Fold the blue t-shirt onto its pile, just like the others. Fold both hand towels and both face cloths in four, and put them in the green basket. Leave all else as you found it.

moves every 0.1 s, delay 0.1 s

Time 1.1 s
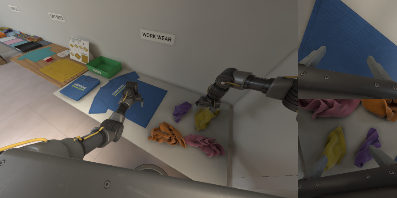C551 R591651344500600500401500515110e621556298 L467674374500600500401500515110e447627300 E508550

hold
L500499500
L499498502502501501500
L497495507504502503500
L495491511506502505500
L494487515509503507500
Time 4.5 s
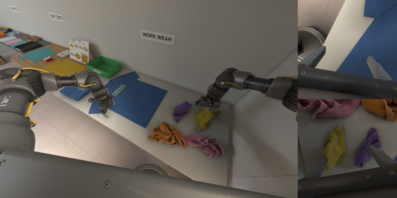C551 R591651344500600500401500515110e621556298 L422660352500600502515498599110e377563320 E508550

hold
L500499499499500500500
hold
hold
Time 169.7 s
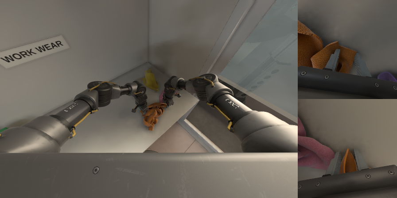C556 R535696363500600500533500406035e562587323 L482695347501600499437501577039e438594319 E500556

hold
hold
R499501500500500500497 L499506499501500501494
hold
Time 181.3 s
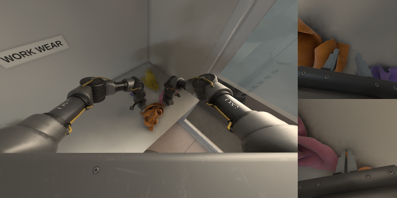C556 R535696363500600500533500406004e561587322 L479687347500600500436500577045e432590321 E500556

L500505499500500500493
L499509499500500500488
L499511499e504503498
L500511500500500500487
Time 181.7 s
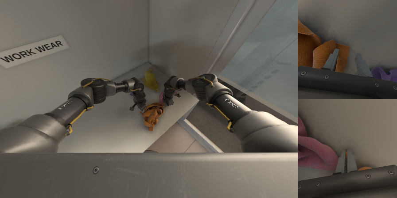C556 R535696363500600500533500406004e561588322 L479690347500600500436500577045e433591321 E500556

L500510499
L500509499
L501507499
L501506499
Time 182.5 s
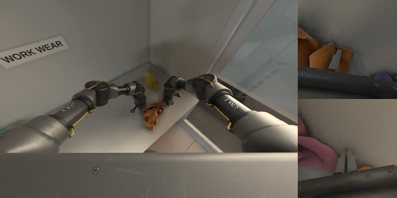C556 R535697363500600500533500406004e561588322 L480695346500600500436500577032e435594319 E500556

L504501495
L503501496
L502502497
L501503498
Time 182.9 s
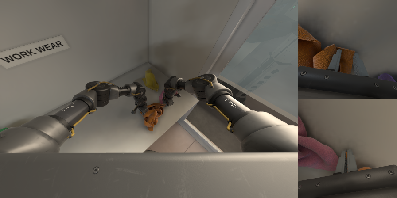C556 R535697363500600500533500406004e561588322 L482696344500600500436500577032e436595319 E500556

L501504500
L500504500
L500503500
hold
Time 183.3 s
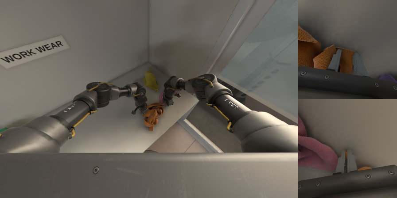C556 R535697363500600500533500406004e561588323 L482696344500600500436500577032e436595319 E500556

hold
L500502500500500500494
hold
hold
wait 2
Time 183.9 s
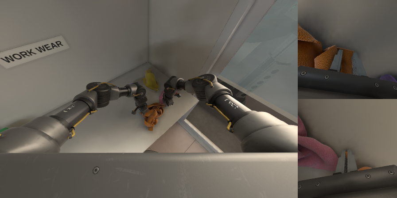C556 R535697363500600500533500406004e561588323 L482696344500600500437500577026e436595319 E500556

hold
L499503500500500500496
hold
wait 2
L499503500500500501495
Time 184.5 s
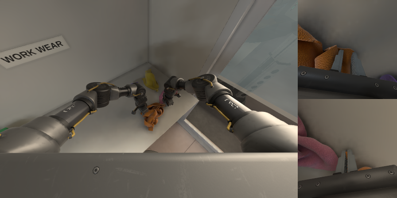C556 R535697363500600500533500406004e561588323 L482696344501600500437500577022e436595319 E500556

hold
L499502501
hold
L499503500500499500496
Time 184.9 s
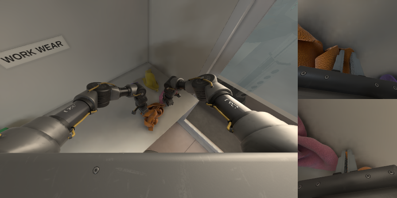C556 R535697363500600500533500406004e561588323 L482696344500600500437500578018e437595319 E500556

hold
L499503500500500500500
hold
L499503500500500500496
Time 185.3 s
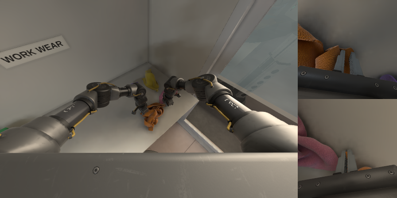C556 R535697363500600500533500406004e561588323 L482696344500600500437500577014e436595319 E500556

hold
L499502501
hold
L499503501500500500495
L499503500500500500495
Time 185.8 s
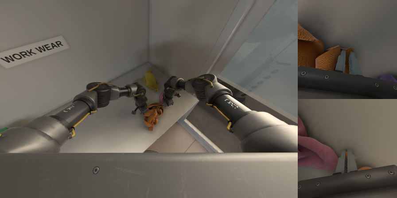C556 R535697363500600500533500406004e561588323 L482696344500600500437500577004e436595319 E500556

hold
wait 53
R500499500 L499501500
R500497500 L498498500
R499493500 L498495500500501501500
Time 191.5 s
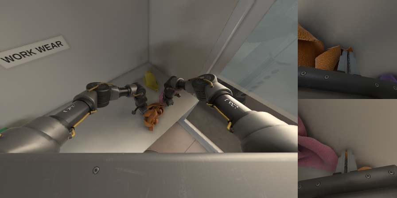C556 R535696363500600500533500406004e562587323 L482696344501600500437500577004e436595319 E500556

R499490501 L499491501500502500500
R499488500 L499488500500502500500
R499489499 L498488500500502500500
R498488500 L498487500500502500500
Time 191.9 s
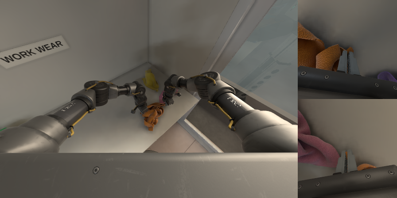C556 R535692362500600500533500406004e564584324 L481692343500600500438500579004e434593320 E500556

R498487501e503487505 L497487500500502500500
R498486500 L497486500500502500500
R498486500 L497486500500502500500
R498486500 L497485500500502500500
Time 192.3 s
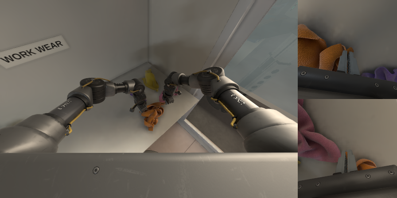C556 R534687363500600500533500406004e566579325 L480687343500600500441500581004e430589321 E500556

R498486500 L497485500500502500500e494488505
R498485500 L497485500500502500500
R498484500 L497484500500503500500
R498483500 L496483500500503500500
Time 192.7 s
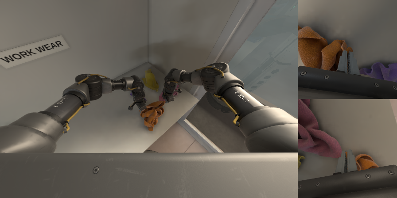C556 R533681363500600500533500406004e568574327 L479680344500600500443500582004e427585323 E500556

R498483500 L496482500500503500500
R497482500 L495482500500503501500e495483506
R497481500 L495482500499504500500e495478507
R496481500 L494481500499504500500e494480506
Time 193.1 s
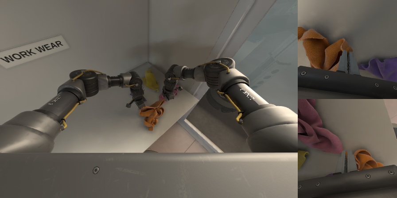C556 R532673363500600500533500406004e570569328 L477673344500600501447500585004e425578326 E500556

R496480501 L494480500500503500500e491483504
R496480500 L493479500500503500500e491481504
R496479500 L492478500500504500500e492476505
R497478500 L492478500500504500500e491476504
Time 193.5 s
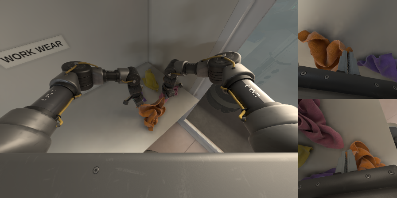C556 R531665363500600500533500406004e570563329 L475664344500600500451500587004e421570327 E500556

R496478501 L492478499500503500500e493476504
R496477501 L491477500500503500500e492474503
R495476500 L491477500499503500500e492476502
R495475501 L490476500499503500500e491479501
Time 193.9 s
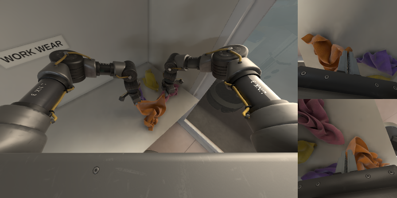C556 R529655363500600500533500406004e571557329 L471655344500600500455500590004e417559329 E500556

R495475500 L490475499500504500500e491476501
R495475501 L490474499500504500500e490471499
R495474501 L489474499500503500500
R494473501 L489473500500503500500
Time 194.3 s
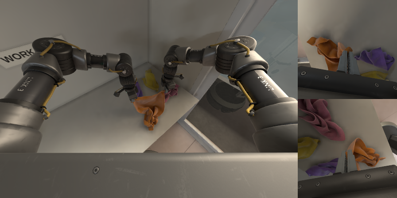C556 R527645364500600500533500406004e571550330 L467644344500600500460500592004e413549328 E500556

R495473500e497476500 L489474500500504500500e490473496
R494472501e495474499 L488473500500504500500e494467496
R495472500e496476498 L488473499500503501500e491470495
R496477500e497482498 L490477499500502500500e490479495
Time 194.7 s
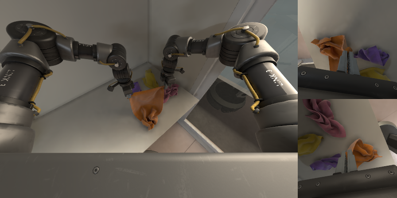C556 R525633364500600500533500406004e569540329 L462633344500600500465500594004e409537326 E500556

R497484500 L493484499499502500500e493488496
R498491501 L496490500
R500498501
hold
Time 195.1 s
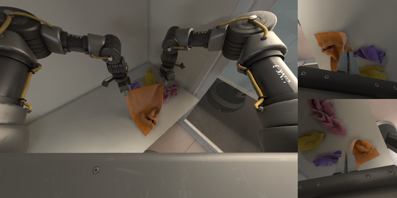C556 R523627364500600500533500406004e569537329 L459627344500600500467500594004e407533326 E500556

hold
hold
hold
hold
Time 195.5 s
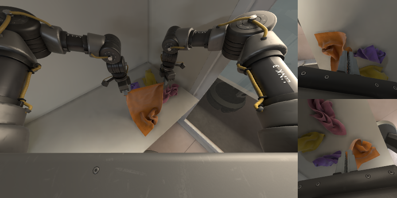C556 R523627364500600500533500406004e568537329 L459627344500600500467500594004e406533325 E500556

hold
L500500500
R501499500 L500499500
R501494499501501501500 L500494500502501500500
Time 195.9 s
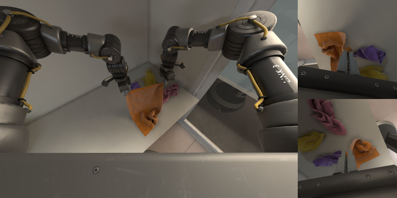C556 R523627364500600500533500406004e568537329 L459627344500600500467500594004e407533325 E500556

R501488498503502501500 L500489501504502501500
R503482498505503500500 L501482502506503501500
R504478498507503500500e512479495 L502478503507503501500
R504476498508503501500e512473493 L501476504507503500500e500475494
